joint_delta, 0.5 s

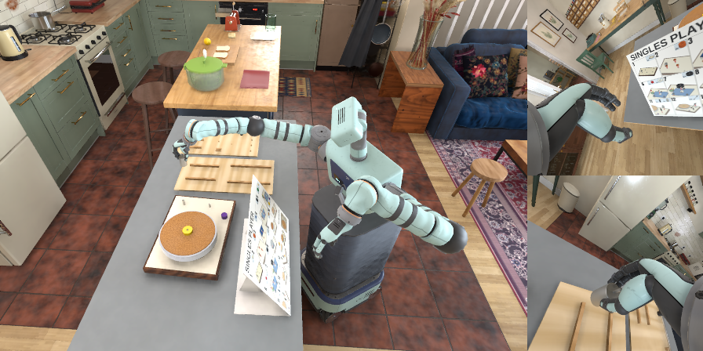R joints 101 61 -61 47 87 -106 94, 713 -451 158, 0 0 -100, 57 -82 0, 25, tips 13 20 105, 20 57 105, 5 58 105. L joints 151 95 -97 102 131 -109 83, 505 334 321, 0 -1 -100, -98 -20 0, 43, tips 12 -12 104, 20 -67 105, 6 -67 105. Torso joints 143. Base. Camera 913 722 1089, -34 -65 -68, -89 46 1

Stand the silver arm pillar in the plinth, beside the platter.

R501492499487496506492485t501513497i499493498m500493498 L495496499495497505495499t500500500i500500500m500500500 B464462627
